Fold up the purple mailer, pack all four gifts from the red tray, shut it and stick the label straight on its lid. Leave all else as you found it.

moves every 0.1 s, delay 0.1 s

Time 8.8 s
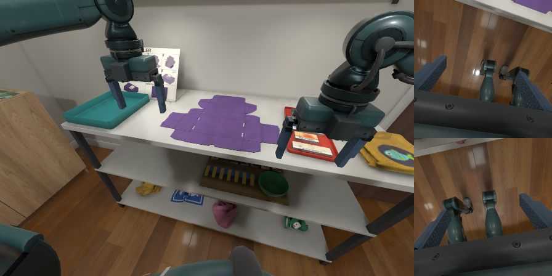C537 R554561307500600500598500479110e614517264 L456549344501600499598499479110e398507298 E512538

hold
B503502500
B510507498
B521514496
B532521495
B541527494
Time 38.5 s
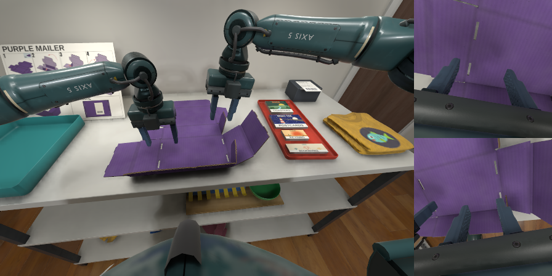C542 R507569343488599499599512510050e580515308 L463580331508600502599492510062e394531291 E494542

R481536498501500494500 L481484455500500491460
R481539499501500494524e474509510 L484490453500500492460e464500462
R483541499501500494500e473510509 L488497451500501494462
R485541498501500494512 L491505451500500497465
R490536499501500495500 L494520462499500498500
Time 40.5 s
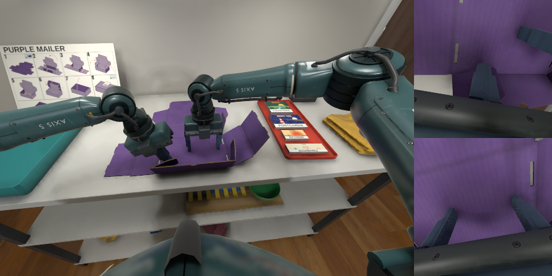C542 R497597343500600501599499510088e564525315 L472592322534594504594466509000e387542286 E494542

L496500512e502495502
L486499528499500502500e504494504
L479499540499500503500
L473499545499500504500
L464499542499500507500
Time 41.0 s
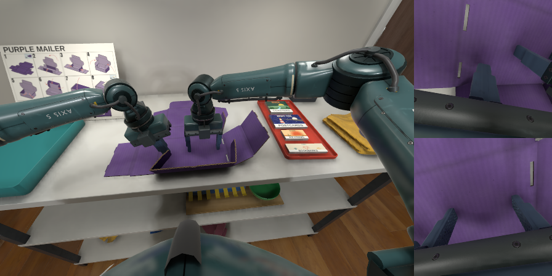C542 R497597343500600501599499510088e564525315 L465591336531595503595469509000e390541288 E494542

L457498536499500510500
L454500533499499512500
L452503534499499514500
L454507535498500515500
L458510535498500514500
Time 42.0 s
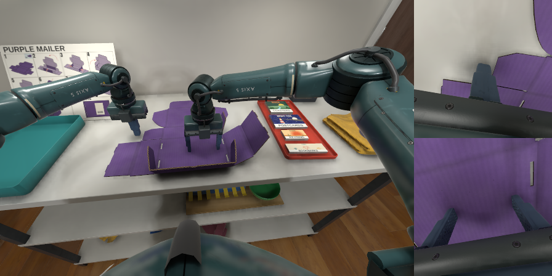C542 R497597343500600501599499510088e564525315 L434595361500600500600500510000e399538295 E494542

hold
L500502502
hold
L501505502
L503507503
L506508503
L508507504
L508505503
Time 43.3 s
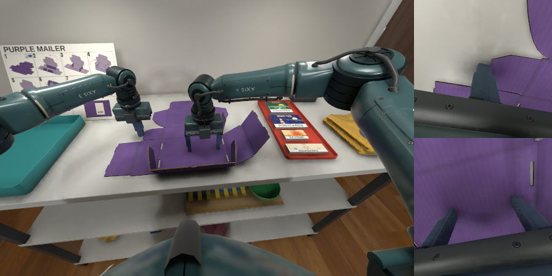C542 R497597343500600501599499510088e564525315 L437596362499600500599501510000e402538297 E494542

L512482503
L518479503500501497500
L528477504501501493500
L538480506501501488500
L547491507501501484500
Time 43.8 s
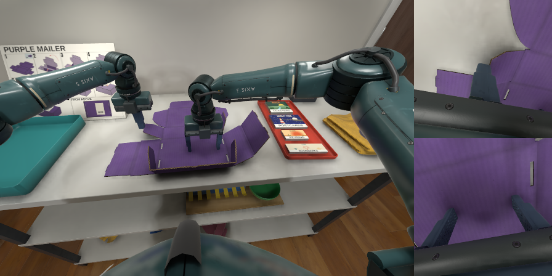C542 R497597343500600501599499510088e564526315 L442584363503600501599497511000e405534298 E494542

L549504507501500484500
L543511506501500487500
L537519506501500491500
L527525505501500495500e510510505
L517525504
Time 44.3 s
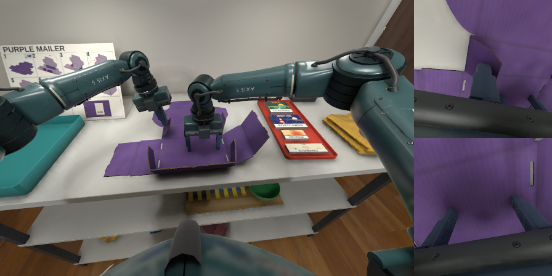C542 R497597343500600501599499510088e564525315 L465588365525597503596475510000e411540301 E494542

L509519502
hold
L492495500499500501500
L481483497499500503500
L469476493499500505500
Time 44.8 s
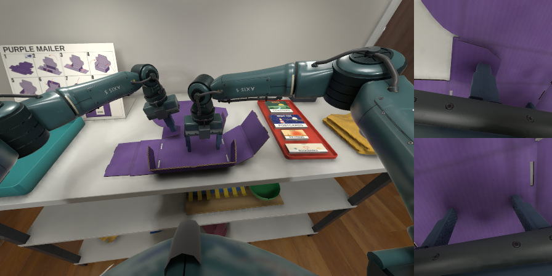C542 R497597343500600501599500510088e564525315 L466592365524597503596475510000e411539301 E494542

L462479487499500507500
L456492481498500509500
L452504475498500510500
L451509471498500509500
L454509468499500506500
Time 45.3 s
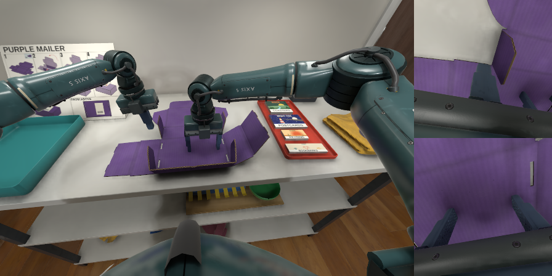C542 R497597343500600501599500510088e564525315 L445586355510599502599490510000e394535292 E494542

L455509467499500505500
L455509466499500504500
L456509467498500504500
L460511469498500504500
L473515478
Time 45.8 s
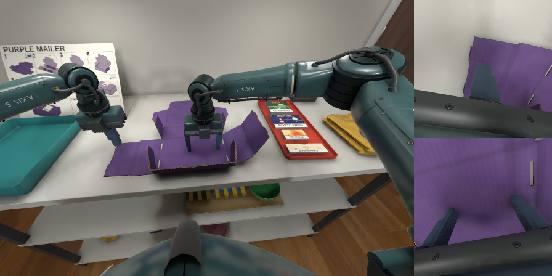C542 R497597343500600501599500510088e564525315 L421589338502600501599498510000e377536274 E494542

L488517488
L497513497
hold
hold
hold
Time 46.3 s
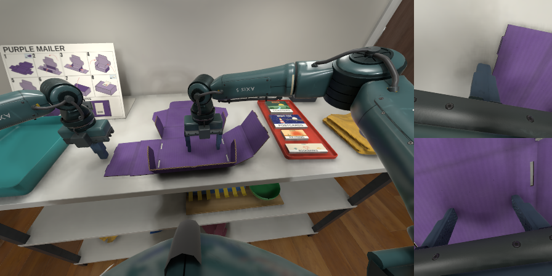C542 R497597343500600501599499510088e564525315 L416595333500600500600500510000e374538270 E494542

hold
hold
L500502503
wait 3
L501507502
L503512502
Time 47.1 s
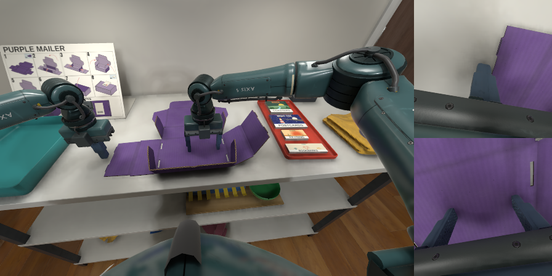C542 R497597343500600501599499510088e564525315 L416595333500600500600500510000e375538271 E494542

L506511502e503501504
L509506502e503499505
L511504502e504497505
L509504502e503501505
L508504502e502502503
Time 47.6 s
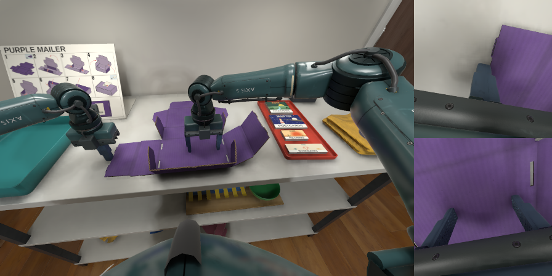C542 R497597343500600501599499510088e564526315 L419597334499600500599501511000e376538273 E494542

Le502502503
L508503502
L507501502
L508498502
L508495502
L509492502
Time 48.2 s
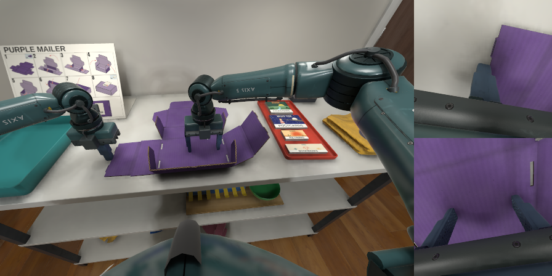C542 R497597343500600501599499510088e564525315 L419597333498600500599502511000e376538273 E494542

L510490503500501497500
L513487503501501493500
L515485503501501489500
L518487503501501484500
L521490504502501481500
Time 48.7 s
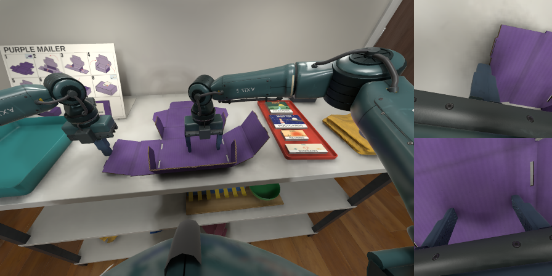C542 R497597343500600501599499510088e564526315 L421590334506600501599494511000e375537271 E494542

L523494504502501479500
L525498504502501479500
L522502504502501479500
L517499503502500480500
L515501503502500481500
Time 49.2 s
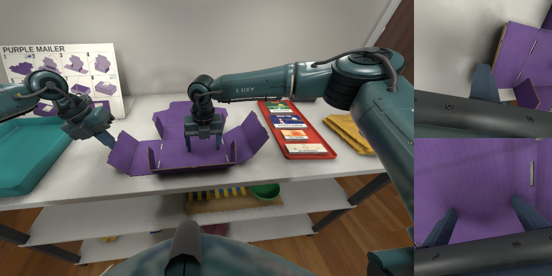C542 R497597343500600501599500510087e564526315 L431586334542591504590458509000e372541267 E494542

L513506503502500484500
L510517503501500489500
L506524502500501495500e500507499
L506512502500501499500
L508495502500500502500
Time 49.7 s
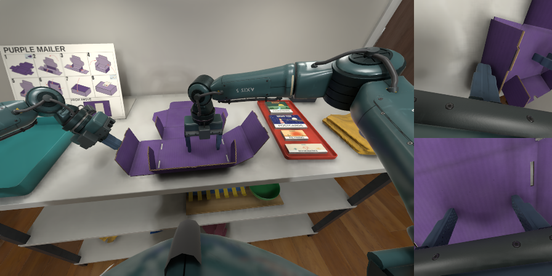C542 R497597343500600501599499510087e564526315 L435591335556582506582443508000e371545265 E494542

L512480503499500504500
L516474503499500505500
L522473504499500504500
L527476505499500504500
L531483505499500505500
